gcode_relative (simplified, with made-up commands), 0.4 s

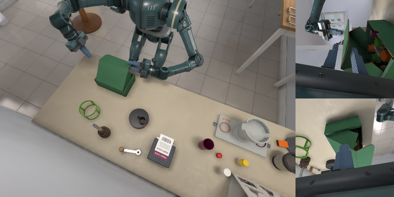R 540 -150 981, 0 37 -93, -100 1 0, 0. L 477 80 941, 18 -98 6, 28 -1 -96, 30. Base. Camera 914 384 1612, -38 -16 -91, -41 91 1

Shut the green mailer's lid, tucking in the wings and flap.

T1 G91 G1 X0.0 Y0.0 Z0.0 A0.0 B0.0 C0.0 S0.4
T2 G91 G1 X-0.2 Y-0.1 Z-0.4 A0.0 B0.0 C0.0 S26.0
